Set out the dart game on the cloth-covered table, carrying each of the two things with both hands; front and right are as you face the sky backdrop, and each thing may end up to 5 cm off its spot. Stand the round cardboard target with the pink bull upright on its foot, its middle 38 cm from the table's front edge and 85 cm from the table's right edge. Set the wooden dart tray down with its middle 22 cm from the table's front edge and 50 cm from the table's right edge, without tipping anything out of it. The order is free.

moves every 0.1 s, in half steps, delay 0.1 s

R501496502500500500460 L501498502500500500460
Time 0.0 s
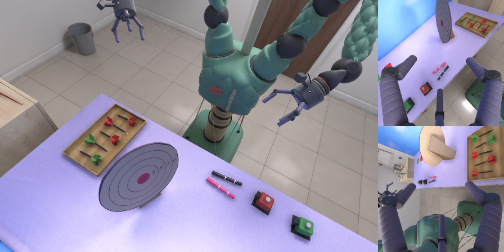C555 R454625439527555421409542498102e506543511 L581627354426558467448481583102e650540441

R508496494500502500460 L500500510498502497460
R515496481501506502460 L499506521494504492460
R528496464500512503500 L495514539489506486460
R540496447501516504500 L491522554484508479460
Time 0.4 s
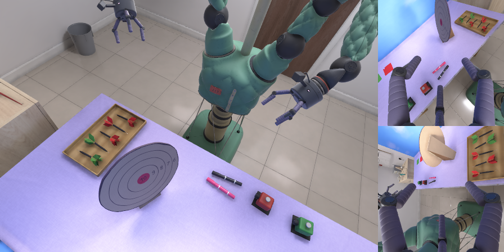C555 R455625437526556421409542500102e507542511 L581628356427559467448483584080e650540441

R551496431501522504500 L484532568481512472500
R558496418501526504460 L475542577477516467500
R565494407501528504465 L464554575473518465500
R569494402502530506500 L453564571473522465500
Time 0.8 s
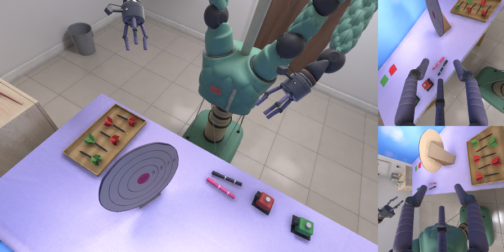C555 R462625426515557419409540511053e513540512 L578634366434566465453500588051e652540448

R572494397502532506500 L444572558472522466500
R574496393500534507500 L433576544470524467500
R574496393500534507500 L427578526470524470500
R572498397500532507500 L424578513469526473500
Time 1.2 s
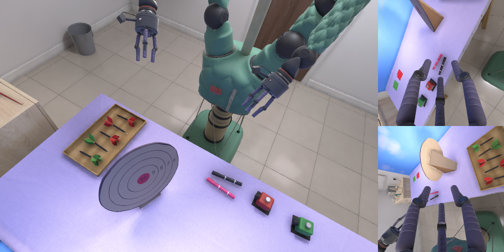C555 R473625409499558418411536526048e518540515 L569645374442572461465521591048e652544446

R571498398502532506500 L422576500469526479500
R571500395502532506500 L417574488465526481500
R571500395502532506500 L416572476462524484500
R573504394501532504500 L416568469459524486500e435604481
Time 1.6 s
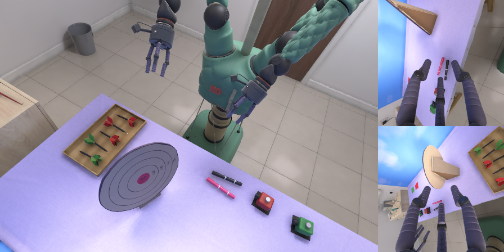C555 R483625392483558421415533542048e518544513 L556658374446572456482541590048e644554439

R568504395501532504500 L418564462459524489500e437598480
R563506394499530506500 L420558458457524490500e430582465
R558508395499530506500 L422554454457522493500e423566445
R552512397500528507500 L424548453455522494500e421550432
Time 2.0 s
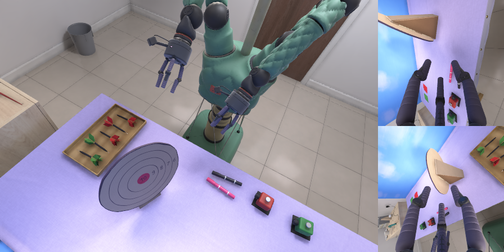C555 R493627376468559426423530556048e519553502 L543668368445565448497561580049e634569435

R548516401499528506500 L425544451455520497500e415546422
R539522402499528506500 L427538450453518498500e412548418
R529528410499526506500 L430534451455516497500e414548420
R516532419499524506500 L436530453458514497500e422544424
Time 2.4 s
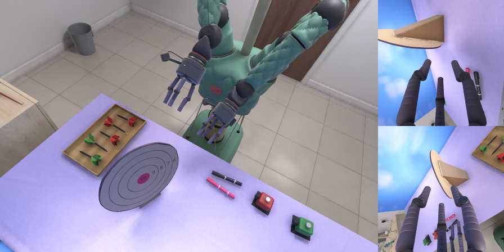C555 R500630360455558432432527568048e521558483 L531676360441553439507578562049e621576424

R505536431501518504500 L444522457465512497500e432540434
R495534444 L454516460e442530441
R490528460 L464510467487504500500e456520453
R491518479498502501500 L479504479
